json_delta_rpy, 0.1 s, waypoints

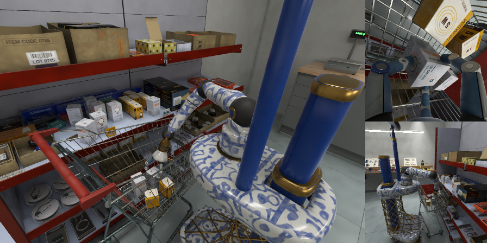R 451 133 586, -4 44 -90, -9 89 44, 67, tips 0 -38 146, 38 19 146, -38 19 146. Base. Camera -211 607 1413, 60 -62 -50, -70 -71 5

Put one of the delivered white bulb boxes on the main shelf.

{"arm": {"position": {"x": 0.1, "y": -14.1, "z": 80.0}, "rotation": {"roll": 0.8, "pitch": 1.8, "yaw": -13.5}, "grip": 0.36, "thumb": {"thumb_x": 0.0, "thumb_y": 5.0, "thumb_z": -0.9}, "index": {"index_x": -14.9, "index_y": -5.2, "index_z": -3.0}, "middle": {"middle_x": 14.6, "middle_y": -5.6, "middle_z": -3.0}}, "base": {"forward": -0.4, "left": 0.3, "turn_left": 0.0}}
